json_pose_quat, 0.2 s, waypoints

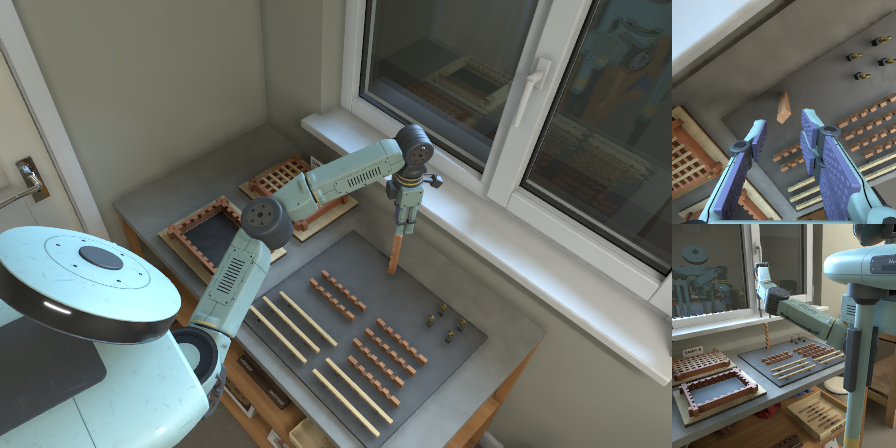R 847 95 222, 0 -1 -100, -40 -92 1, 38. Base. Camera 141 -542 1250, 41 52 -75, 81 -58 4
{"arm": {"position": [0.847, 0.095, 0.222], "rotation": [0.004, 0.979, -0.202, 0.002], "gripper": 0.038}, "base": [0.000, 0.000, 0.000]}

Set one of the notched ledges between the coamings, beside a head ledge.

{"arm": {"position": [0.847, 0.095, 0.218], "rotation": [0.000, 0.960, -0.279, 0.001]}}
